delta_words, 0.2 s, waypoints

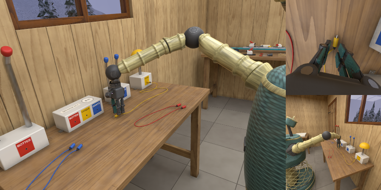R -186 510 1030, 0 100 -1, -69 0 73, 25. Base. Camera 548, -3 38 92, 100 8 0

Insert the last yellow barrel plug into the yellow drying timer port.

R left 2 down 4 near 1 cw 4 B500500500
